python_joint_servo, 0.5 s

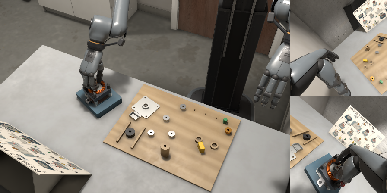R joints -30 61 2 108 37 -37 34, 423 -527 103, 2 1 -100, 96 -26 2, 22, tips 17 28 123, 25 68 125, 6 64 124, -14 43 56. L joints 24 8 -24 123 10 -103 17, 522 61 316, 0 0 -100, -93 36 0, 96, tips 17 13 122, 29 -106 123, 6 -107 125, -18 -107 121. Torso joints 776. Base. Camera 1204 -129 1038, -62 -16 -77, -22 98 -3
right.servo_j([-0.531, 1.059, 0.038, 1.889, 0.637, -0.653, 0.600])
right.gripper.move(0.022)
right.move_thumb(0.017, 0.028, 0.123)
right.move_index(0.025, 0.068, 0.125)
right.move_middle(0.006, 0.064, 0.124)
right.move_ring(-0.014, 0.043, 0.056)
left.servo_j([0.410, 0.135, -0.427, 2.152, 0.179, -1.797, 0.303])
left.gripper.move(0.096)
left.move_thumb(0.017, 0.013, 0.122)
left.move_index(0.029, -0.106, 0.123)
left.move_middle(0.006, -0.107, 0.125)
left.move_ring(-0.018, -0.107, 0.121)
torso.move(0.776)
base.move(0.000, 0.000, 0.000)

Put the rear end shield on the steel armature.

right.servo_j([-0.610, 1.110, 0.172, 2.054, 0.663, -0.789, 0.683])
right.gripper.move(0.035)
right.move_thumb(0.017, 0.021, 0.123)
right.move_index(0.025, 0.073, 0.125)
right.move_middle(0.006, 0.073, 0.124)
right.move_ring(-0.013, 0.040, 0.065)
left.servo_j([0.412, 0.135, -0.427, 2.151, 0.179, -1.797, 0.303])
